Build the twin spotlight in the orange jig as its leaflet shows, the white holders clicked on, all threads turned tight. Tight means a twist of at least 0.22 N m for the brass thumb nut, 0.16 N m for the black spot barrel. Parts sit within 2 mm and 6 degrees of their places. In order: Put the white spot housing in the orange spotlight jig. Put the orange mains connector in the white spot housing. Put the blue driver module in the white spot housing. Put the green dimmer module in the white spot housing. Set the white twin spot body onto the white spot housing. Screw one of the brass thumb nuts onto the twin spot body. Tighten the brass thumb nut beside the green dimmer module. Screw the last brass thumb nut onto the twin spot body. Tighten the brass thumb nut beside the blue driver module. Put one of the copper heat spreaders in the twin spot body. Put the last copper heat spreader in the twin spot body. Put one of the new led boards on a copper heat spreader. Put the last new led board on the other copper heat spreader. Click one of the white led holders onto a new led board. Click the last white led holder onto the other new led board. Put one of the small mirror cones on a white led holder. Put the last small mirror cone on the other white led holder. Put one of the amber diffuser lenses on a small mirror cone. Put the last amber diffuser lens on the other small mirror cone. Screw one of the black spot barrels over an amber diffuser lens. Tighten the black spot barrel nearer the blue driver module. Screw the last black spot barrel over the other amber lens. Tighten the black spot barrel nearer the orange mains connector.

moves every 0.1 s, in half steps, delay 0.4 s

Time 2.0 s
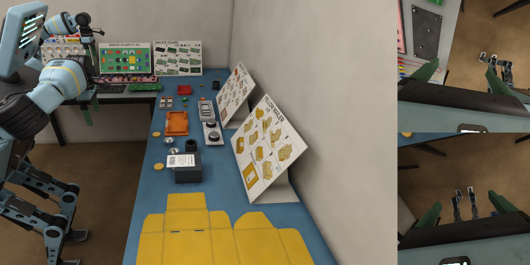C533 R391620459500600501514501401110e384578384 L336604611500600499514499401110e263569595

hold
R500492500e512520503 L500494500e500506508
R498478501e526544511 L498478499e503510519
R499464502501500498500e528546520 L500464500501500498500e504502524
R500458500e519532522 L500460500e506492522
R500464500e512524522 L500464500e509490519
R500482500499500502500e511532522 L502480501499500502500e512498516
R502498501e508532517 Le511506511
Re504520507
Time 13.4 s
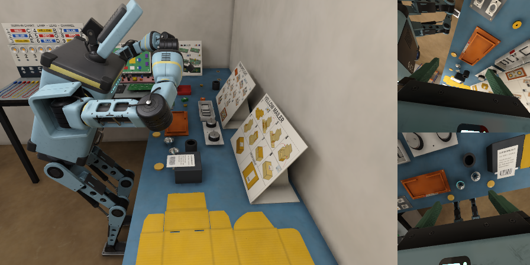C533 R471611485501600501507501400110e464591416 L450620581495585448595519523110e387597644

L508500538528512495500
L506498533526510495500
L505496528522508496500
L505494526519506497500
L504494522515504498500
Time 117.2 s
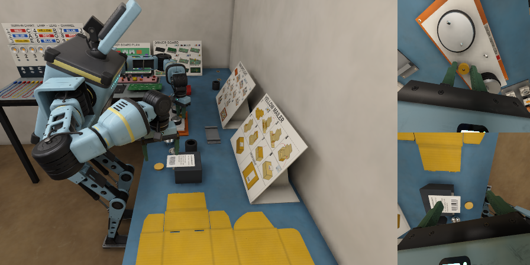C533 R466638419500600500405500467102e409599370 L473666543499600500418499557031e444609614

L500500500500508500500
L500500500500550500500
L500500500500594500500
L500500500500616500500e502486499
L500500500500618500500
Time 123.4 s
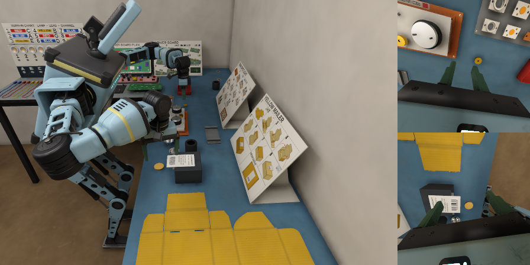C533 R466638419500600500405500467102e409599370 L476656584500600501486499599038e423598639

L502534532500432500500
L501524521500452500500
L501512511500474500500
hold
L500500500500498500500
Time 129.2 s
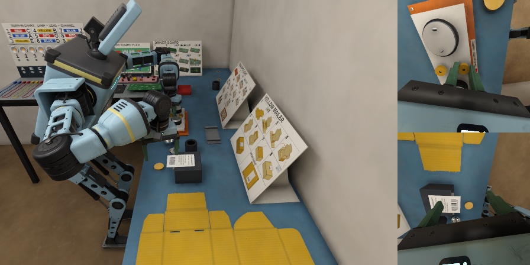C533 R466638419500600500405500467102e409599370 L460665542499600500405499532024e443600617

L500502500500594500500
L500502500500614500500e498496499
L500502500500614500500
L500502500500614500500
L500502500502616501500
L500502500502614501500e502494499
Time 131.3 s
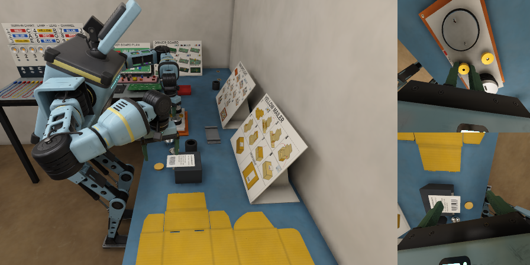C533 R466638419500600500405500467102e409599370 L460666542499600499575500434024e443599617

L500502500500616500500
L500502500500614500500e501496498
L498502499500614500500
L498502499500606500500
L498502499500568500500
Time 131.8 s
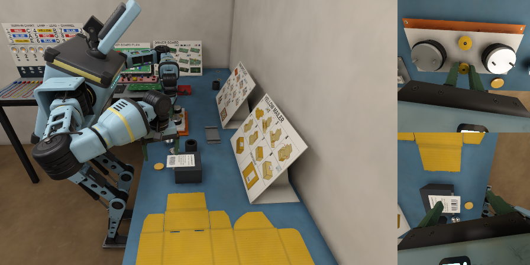C533 R466638419500600500405500467102e409599370 L460666542499600499478499402024e443598617

hold
L500502500500504500500
hold
hold
L498502499500498500510
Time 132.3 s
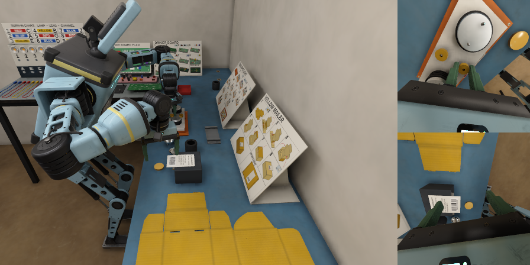C533 R466638419500600500405500467102e409599370 L460666542498600499409498459024e443598617

L498502499500498500507
L500500500
hold
L500500500500492500500
L500500500500454500500
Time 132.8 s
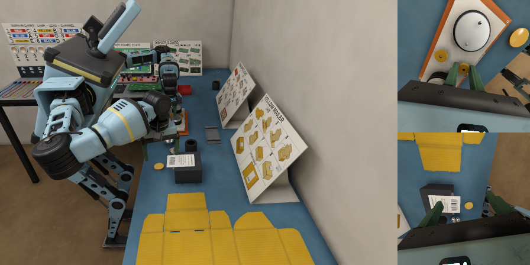C533 R466638419500600500405500467102e409599370 L460666542498600499408498460032e443598617

L500500500500412500500e499496502
L500500500500390500500
L500500500500388500500
L502498501500386500500e499500502
L502500501500386500500
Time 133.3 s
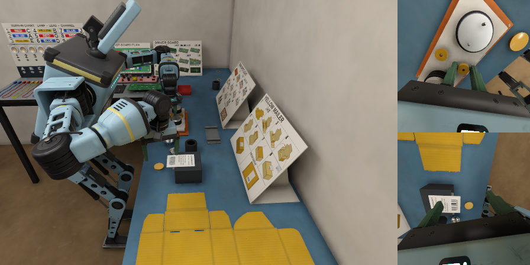C533 R466638419500600500405500467102e409598370 L460666542498600499415498447031e443598617

L500500500500386500500
L500500500500388500500e500498500
L500500500500388500500
L500500500500388500500
L500500500500386500500
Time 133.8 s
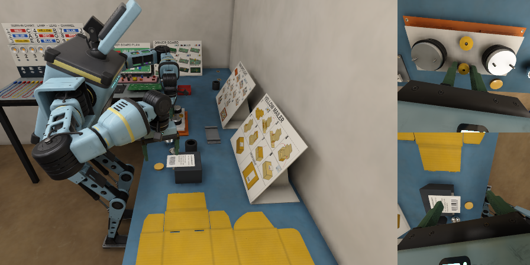C533 R466638419500600500405500467102e409599370 L460666542499600499503499400031e443598617

L500500500500386500500e500498500
L500500500500388500500
L500498500501388498500
L500500500501386498500e500500500
L500500500500386500500
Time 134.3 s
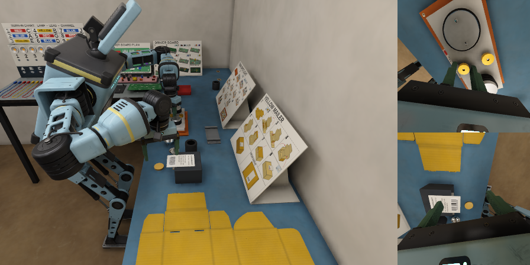C533 R466638419500600500405500467102e409599370 L460666542499600500588501453031e443599617

L500500500500386500500
L500500500500388500500e500502500
L500500500500388500500
L500500500500388500500
L498500501500388500500e499500502
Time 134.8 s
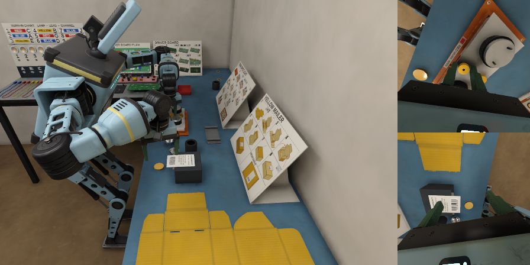C533 R466638419500600500405500467102e409598370 L460666542500600500584500554031e443599617

L500500500500386500500
L500500500500386500500
L500500500500386500500e500500500
L500500500500386500500
L500500500500396500469
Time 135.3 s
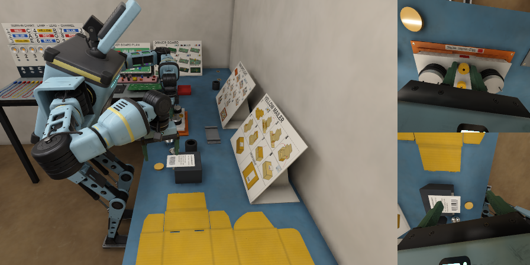C533 R466638419500600500405500467102e409598370 L460666542499600500495500600031e443600617

L500500500500434500500
hold
hold
L500500500500508500500
L500500500500546500500
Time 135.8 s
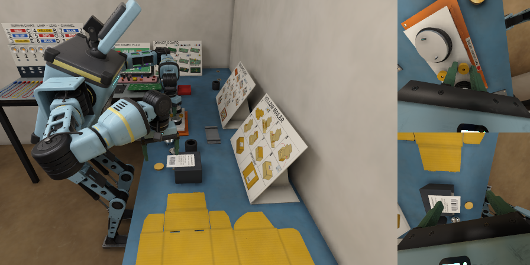C533 R466638419500600500405500467102e409599370 L460666542498600500411499546025e443601617

L500500500500590500500e502492499
L500500500500610500500
L500500500501612498500
L500500500500612500500
L500500500500612500500e501494498
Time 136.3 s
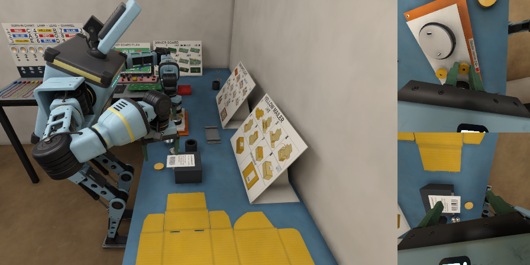C533 R466638419500600500405500467102e409599370 L460666542498600500413499549024e443601617

L500500500500612500500
L500500500500612500500
L500500500500612500500e498494499
L500500500500612500500
L500500500500614500500
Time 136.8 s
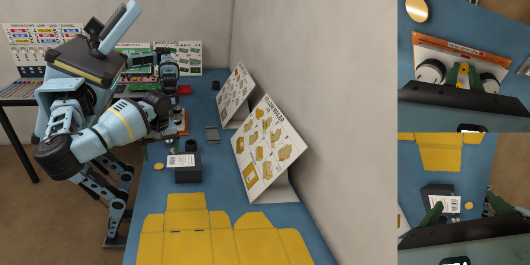C533 R466638419500600500405500467102e409599370 L460666542499600500498500600024e443600617

L500500500500612500500
L500500500500612500500
L500500500500614500500e500494500
L500500500500614500500
L500500500500612500500
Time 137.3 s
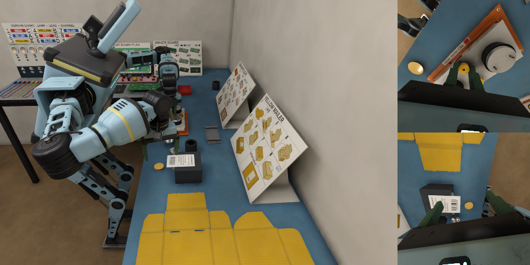C533 R466638419500600500405500467102e409598370 L460666542499600500586501551024e443599617

L500500500500612500500
L500500500500612500500e501494498
L500500500500612500500
L500500500500614500500
L500500500500614500500
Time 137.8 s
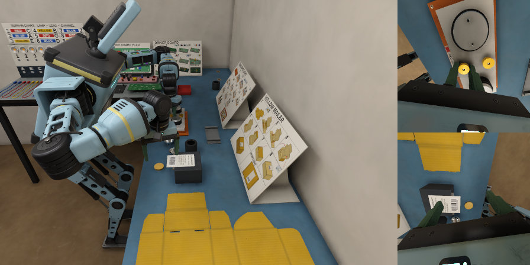C533 R466638419500600500405500467102e409598370 L460666542499600499587500450024e443599617

L500500500500614500500
L500500500500614500500e502494499
L500500500500612500500
L500500500500612500500
L500500500500604500500
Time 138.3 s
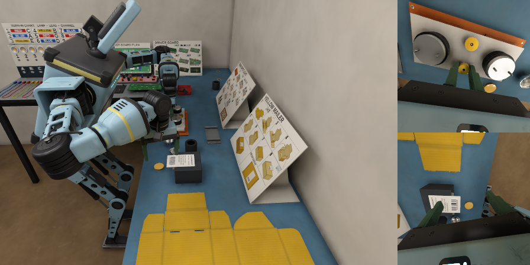C533 R466638419500600500405500467102e409598370 L460666542499600499500499400024e443599617

L500500500500568500500e501494498
hold
L500500500500504500500
hold
hold
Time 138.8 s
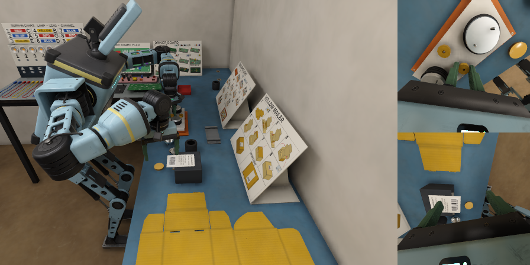C533 R466638419500600500405500467102e409599370 L460666542498600499414498449024e443598617

L500500500500500500510
L500500500500500500507
hold
hold
L500500500500492500500
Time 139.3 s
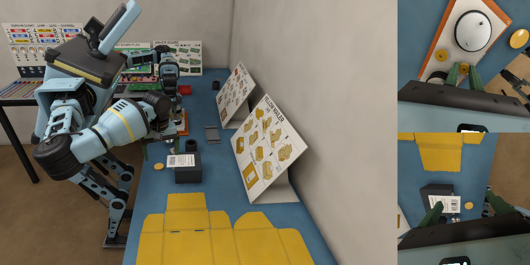C533 R466638419500600500405500467102e409599370 L460666542498600500409498459024e443598617

L500500500500452500500
L500500500500410500500
L500500500500392500500e501500498
L500500500500388500500
L500500500500388500500
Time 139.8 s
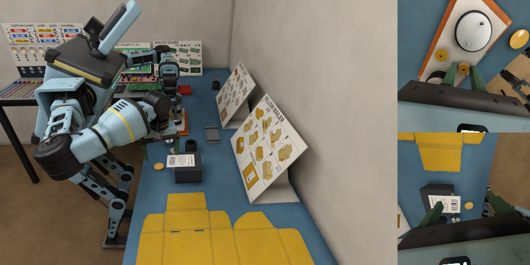C533 R466638419500600500405500467102e409599370 L460666542498600500410498457031e443598617

L500500500500386500500e500500500
L500500500500386500500
L500500500500386500500
L500500500500386500500e500500500
L500500500500388500500
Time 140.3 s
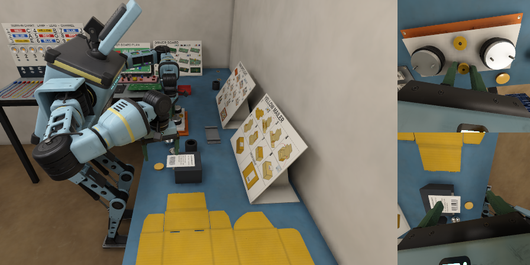C533 R466638419500600500405500467102e409599370 L460666542499600499483499401031e443598617

L500500500500388500500
L500500500500388500500e500502500
L502500501501388498500
L500500500501388498500
L500500500500386500500e500500500
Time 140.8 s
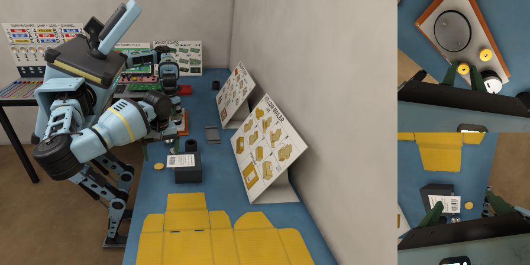C533 R466638419500600500405500467102e409599370 L460666542499600499578500437031e443598617

L500500500498386499500
L500500500500386500500
L498500499500388500500e500500500
L500500500500386500500
L500500500500386500500
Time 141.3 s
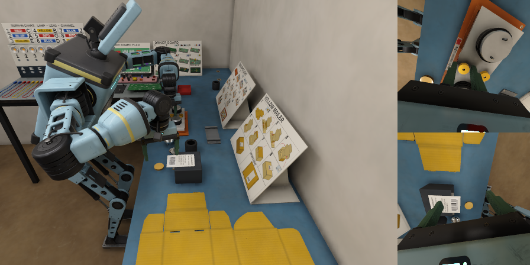C533 R466638419500600500405500467102e409599370 L460666542499600500593501537031e443599617

L500502500500388500500e500502500
L500500500500388500500
L500500500500388500500
L499500502500386500500e500502500
L500500500500388500500
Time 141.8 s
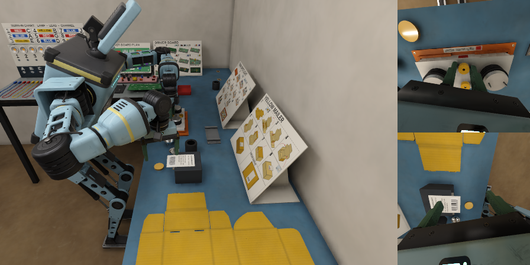C533 R466638419500600500405500467102e409599370 L460666542499600500513500599031e443600617

L500500500500394500469
L500500500500434500500
L500500500500476500500
hold
L500500500500508500500
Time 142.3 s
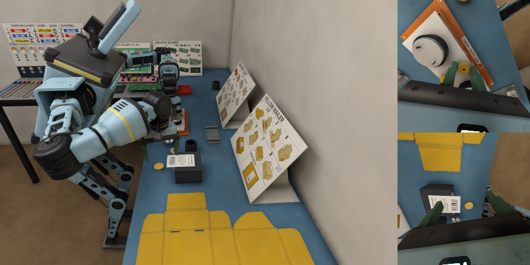C533 R466638419500600500405500467102e409599370 L460666542499600500421499561031e443601617

L500500500500548500500e501492498
L500500500500590500500
L500500500500610500500
L500500500500612500500
L500500500500612500500e501492498
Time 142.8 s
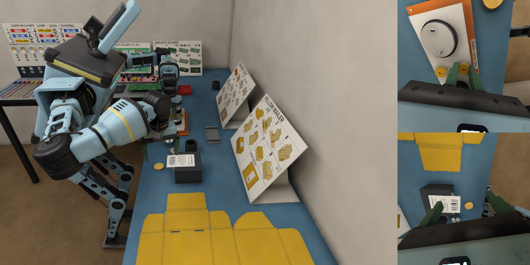C533 R466638419500600500405500467102e409599370 L460666542499600500407499537024e443602617

L500500500500614500500
L500500500500614500500
L500500500500612500500
L500500500500614500500
L500500500500612500500e500492500
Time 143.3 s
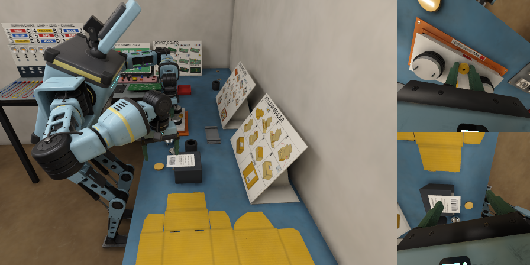C533 R466638419500600500405500467102e409599370 L460666542499600500476500597024e443600617

L500500500501612498500
L500500500501614498500
L500500500500612500500
L500500500500614500500
L500500500500614500500e500492500
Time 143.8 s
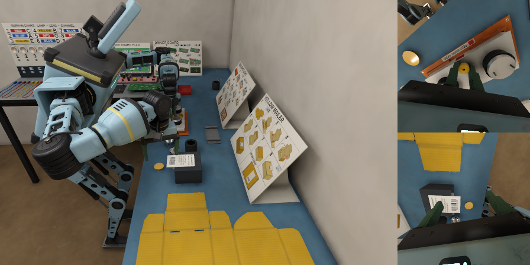C533 R466638419500600500405500467102e409598370 L460666542499600500573501569024e443600617

L500500500500614500500
L500500500501614498500
L500500500501614498500
L500500500500612500500
L500500500500612500500e501494498
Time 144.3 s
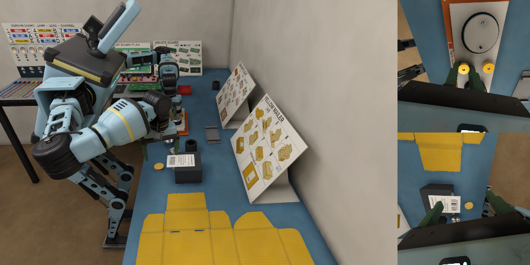C533 R466638419500600500405500467102e409598370 L460666542499600499595500470024e443599617

L500500500500612500500
L500500500500614500500
L500500500500614500500
L500500500500612500500
L500500500500614500500e502494499
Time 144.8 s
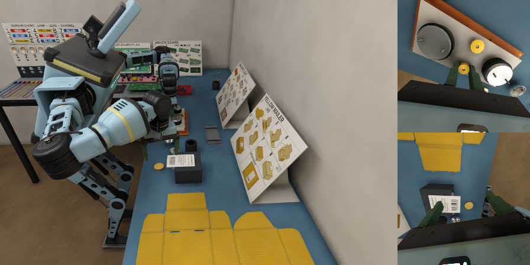C533 R466638419500600500405500467102e409598370 L460666542499600499521499402024e443598617

L500500500500606500500
L500500500500566500500
hold
L500500500500504500500
hold
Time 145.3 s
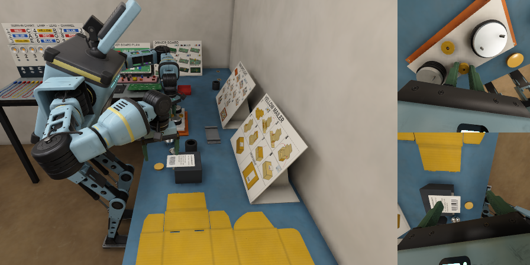C533 R466638419500600500405500467102e409599370 L460666542498600499425498434024e443598617

hold
L500500500500500500510
L500500500500500500507
hold
hold
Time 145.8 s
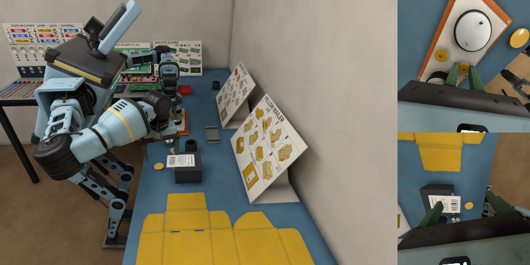C533 R466638419500600500405500467102e409599370 L460666542498600500409498459024e443598617

L500500500500492500500
L500500500500452500500
L500500500500410500500e501498498
L500500500500390500500
L500500500500388500500
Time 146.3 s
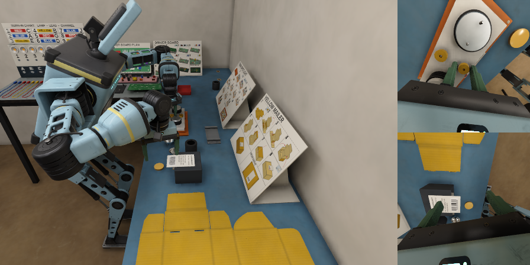C533 R466638419500600500405500467102e409599370 L460666542498600500409498459031e443598617

L500500500500386500500e501500498
L500500500500386500500
L501500498500386500500
L500500500500386500500e500500500
L500500500500388500500
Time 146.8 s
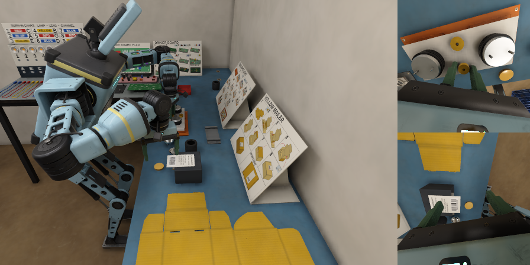C533 R466638419500600500405500467102e409599370 L460666542499600499472499404031e443598617

L500500500500388500500
L500500500500386500500
L502498501501386498500e500498500
L500500500501386498500
L500500500498388499500
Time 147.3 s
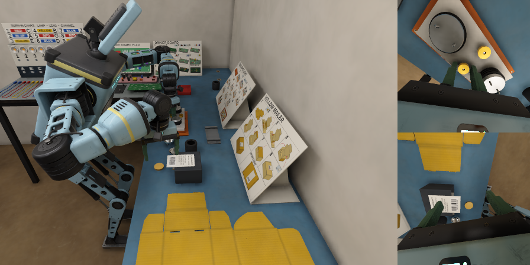C533 R466638419500600500405500467102e409599370 L460666542499600499570500429031e443598617

L500502500498388499500e499502502
L500500500500386500500
L500500500500388500500
L500500500500386500500e500500500
L500500500500388500500
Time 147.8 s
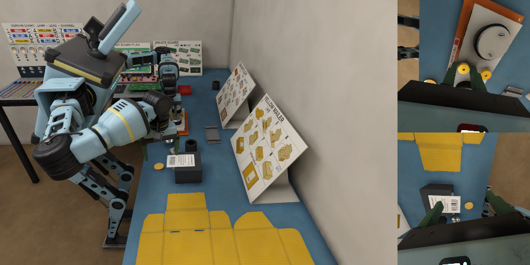C533 R466638419500600500405500467102e409599370 L460666542500600499596500526031e443600617

L500500500500388500500
L500502500500386500500e500502500
L500500500500386500500
L500498500500386500500
L499500502500388500500e499502502
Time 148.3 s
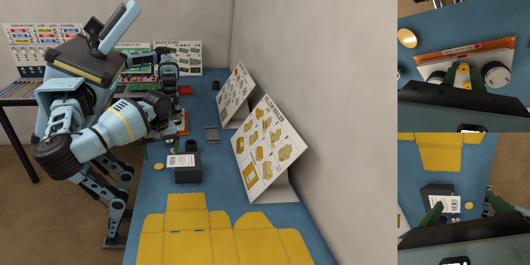C533 R466638419500600500405500467102e409599370 L460666542499600500525500597031e443600617

L500500500500386500500
L498500499500394500469
L500500500500434500500
L500500500500476500500
hold
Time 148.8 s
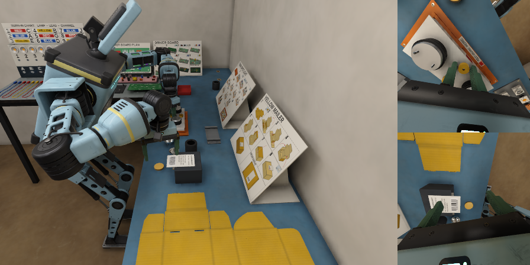C533 R466638419500600500405500467102e409599370 L460666542499600500428499569031e443601617

L500500500500508500500
L500500500500548500500e501492498
L500500500500590500500
L500500500500608500500
L500500500500612500500
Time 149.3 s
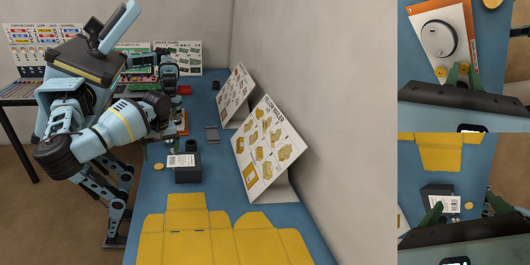C533 R466638419500600500405500467102e409599370 L460666542499600500407499536023e443602617

L500500500500614500500e501494498
L500500500500614500500
L500500500500614500500
L500500500500614500500
L500500500500612500500e501492498
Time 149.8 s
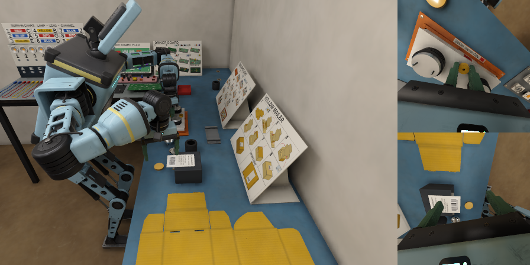C533 R466638419500600500405500467102e409599370 L460666542499600500466500594023e443601617

L500500500500612500500
L500500500500612500500
L500500500500614500500
L500500500500614500500e501494498
L500500500500614500500
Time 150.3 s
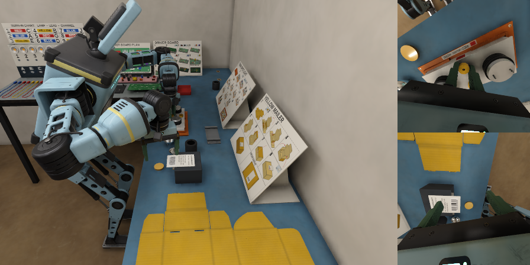C533 R466638419500600500405500467102e409599370 L460666542499600500565501576023e443600617

L500500500500612500500
L502500501501612498500
L500500500500614500500e500494500
L500500500500614500500
L500500500500612500500
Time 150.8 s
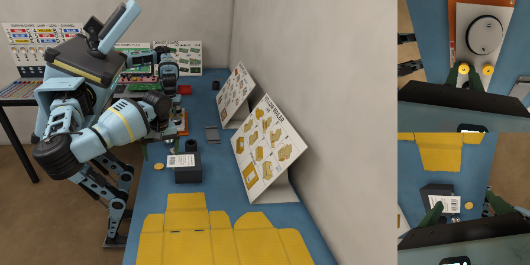C533 R466638419500600500405500467102e409599370 L460666542499600499598501480023e443599617

L500500500500612500500
L500500500500612500500e500494500
L500500500500614500500
L500500500500614500500
L500500500500612500500
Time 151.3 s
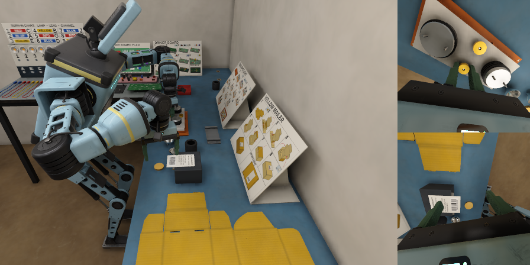C533 R466638419500600500405500467102e409599370 L460666542499600499531500405023e443599617

L500500500500614500500e501496498
L500500500500606500500
L500500500500568500500
hold
hold
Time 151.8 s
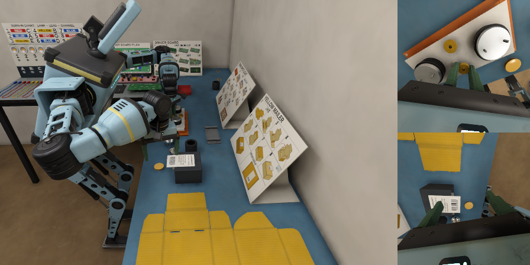C533 R466638419500600500405500467102e409599370 L460666542498600499433498426023e443598617

L500500500500500500500
L500500500500500500510
L500500500500500500508
hold
hold
L500500500500492500500
